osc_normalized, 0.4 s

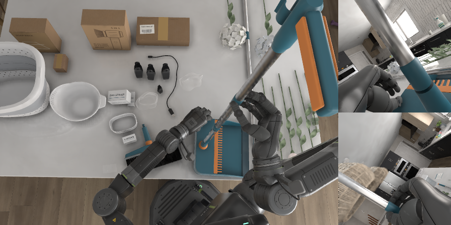R 231 -243 1596, 98 8 18, 7 -100 4, 15, tips 15 30 124, 21 60 125, 4 59 125, -12 59 122, -27 57 109. L 300 -322 1028, -11 -58 -81, 2 81 -58, 8, tips 16 -36 124, 21 -58 126, 3 -59 125, -13 -59 122, -27 -61 109. Camera 202 10 2171, 19 -20 -96, -70 -72 1

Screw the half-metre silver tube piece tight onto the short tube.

[0.000, 0.000, 0.000, 0.000, 0.000, 0.000, 0.67, -0.005, -0.160, 0.056, 0.007, 0.086, 0.028, -0.002, 0.048, 0.019, -0.006, 0.049, 0.017, 0.000, 0.010, 0.000, 0.000, 0.000, 0.000, 0.000, 0.000, 0.000, 0.62, 0.000, 0.000, 0.000, 0.000, 0.000, 0.000, 0.000, 0.000, 0.000, 0.000, 0.000, 0.000, 0.000, 0.000, 0.000]
